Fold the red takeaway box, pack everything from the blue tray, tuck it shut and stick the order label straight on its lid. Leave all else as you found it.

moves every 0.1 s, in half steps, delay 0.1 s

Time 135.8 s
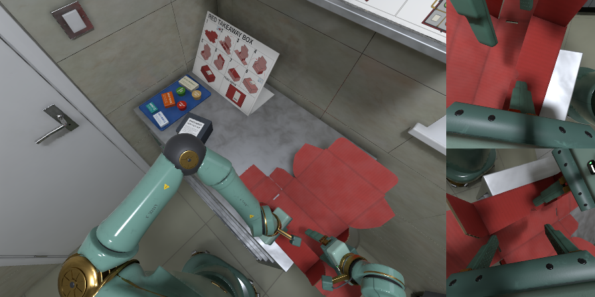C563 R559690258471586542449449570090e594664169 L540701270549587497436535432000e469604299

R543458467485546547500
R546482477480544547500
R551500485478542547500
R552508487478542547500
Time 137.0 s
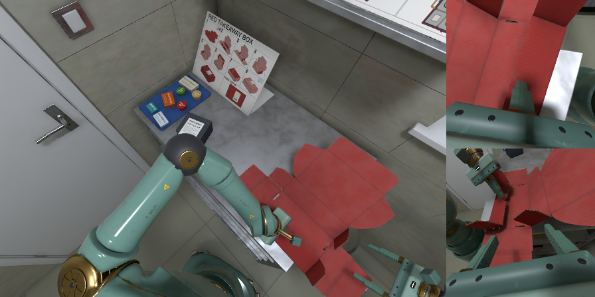C563 R591686247437557553567505574090e595647152 L540701270549587498436535432000e469604299

R516556553492518552500
R501558564497510545500
R480544563501502531500
R465526556502498517500
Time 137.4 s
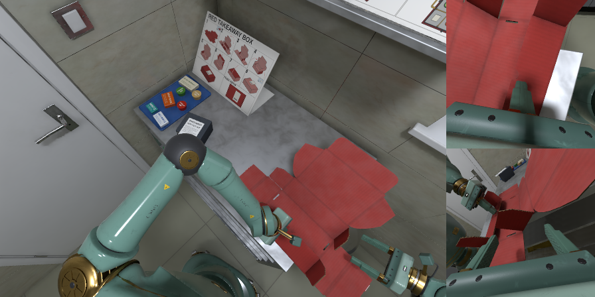C563 R594696258427535559568534565090e593663166 L540701270549587498436535432000e469604299

R457514547502496508500
R457508538502496504500
R456506531503496501500
R456506524502494499500
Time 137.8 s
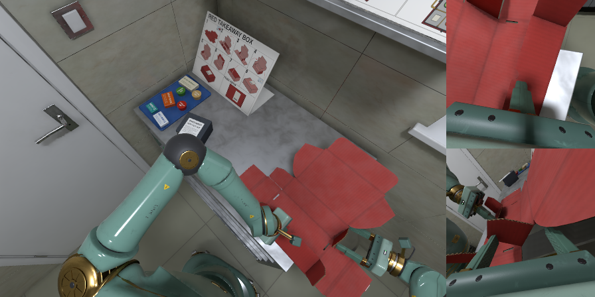C563 R585699267423530557564537568090e591669174 L540701270549587498436535432000e469604299

R471504514
hold
hold
hold
hold
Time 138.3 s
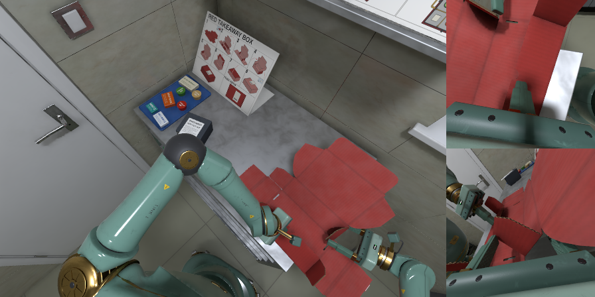C563 R580700269422530555563536569090e590671176 L540701270549587498436535432000e469604299

R497498490510504490460e492508473
R495496482519508480460
R492496482523508476460
R491498489523504476460
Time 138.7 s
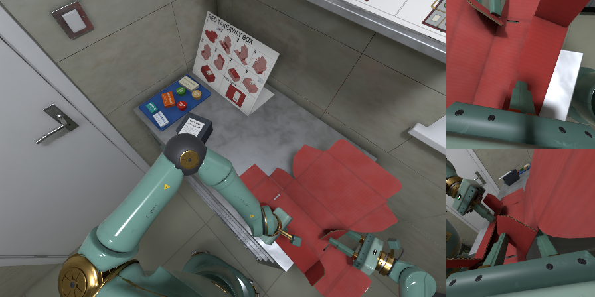C563 R579699267427531561568524570051e589672171 L540701270549587498436535432000e469604299

R492500493520500475460
R490502494519498476492
R493502495513498486500 L501510502
R496502497504498495495
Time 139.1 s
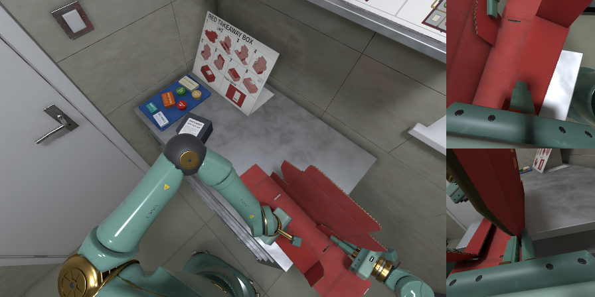C563 R578699266433534566571501571007e587673164 L540701270549587498436535432000e469604299

hold
hold
R500502500500500500500
hold
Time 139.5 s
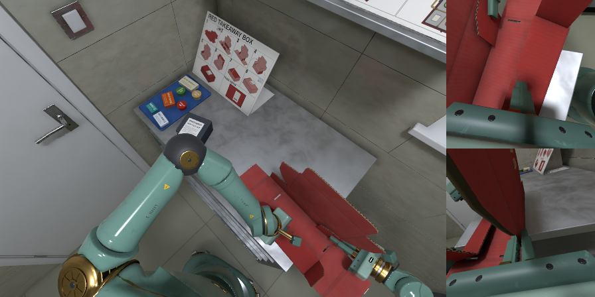C563 R577699265433534566571500571006e586673163 L540701270549587497436535432000e469604299

hold
L490484499502514499500
L477462492504524495500
L462456480504522491500
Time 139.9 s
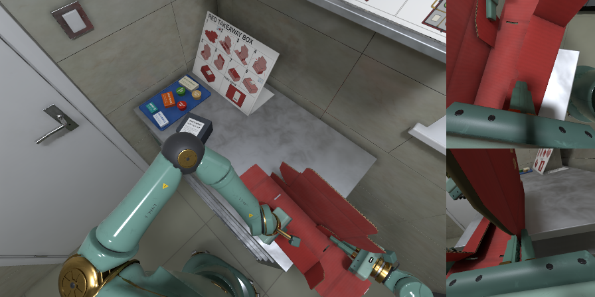C563 R578699266433534567571500571006e586673163 L539699270550587495432536436000e468602299

L453466469502512492500
L443480467497504504500
R498502501 L437492473492498518500
R494500510500494500500 L435504486489492526500
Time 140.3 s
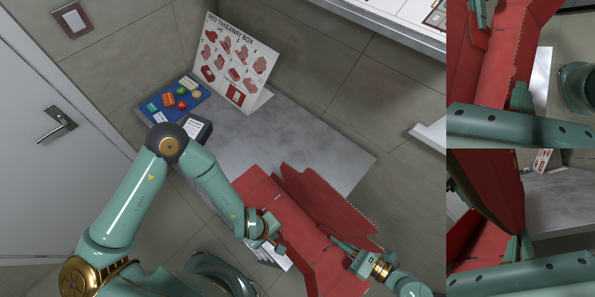C563 R578699266433533567571500571006e586673163 L529692264551586492428537441000e460598303

R489496522499488498500 L436510501489486529500
R485496536499484498500 L441512512489482526500
R484496541500482500500 L446510518493480520500
R480498543500480500500 L448512517494478517500
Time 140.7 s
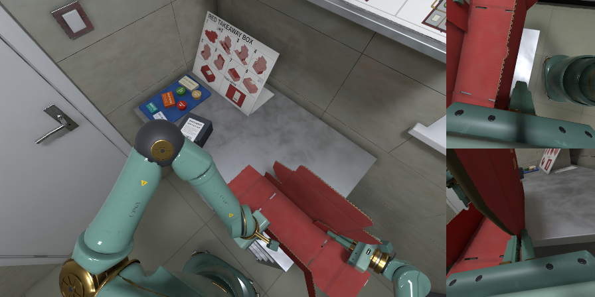C563 R575698271427534560564500577006e587674169 L516694265535593489429519432000e459589298

R478500547500480500500 L448512517494478517500e482498510
R476500548500480500500 L449514515494478517500e476510522
R476500548502480499500 L449514510493478516500e471518530
R475500546502480499500 L449514507493478516500e467524535
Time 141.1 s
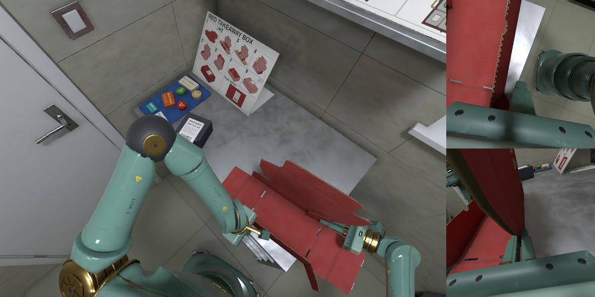C563 R571698280419534548551501586006e587675185 L506697268526596490439508421000e455589301

R475500541501482497500 L451512507494480515500e466524533
R478502535499484498500 L467508502496482509500e478522522
R483506528500488500500 L485502497497486504500e488512511
R491506516500492500500 L495498496500492500500e496508505
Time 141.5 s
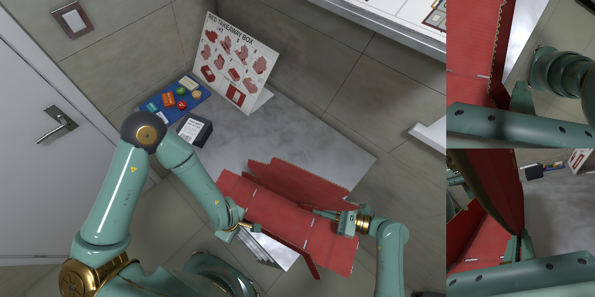C563 R566698288414534538540501592006e585674200 L498699269520597489450500414000e449593307

Le500502500
hold
hold
L500500500
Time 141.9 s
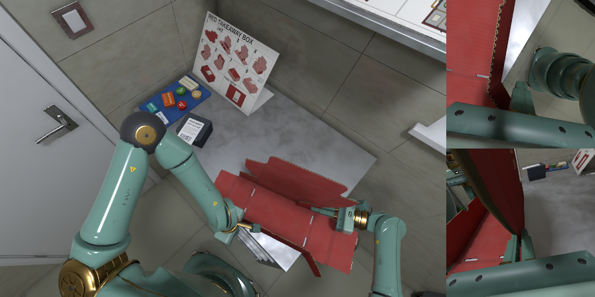C563 R565699290412533535537501593006e584673205 L497699269520597490453500412000e448594307

hold
L487506509e481514515
L464516529500498500500e443538538
L449522549500496500500e412558551
L453520560e403558547
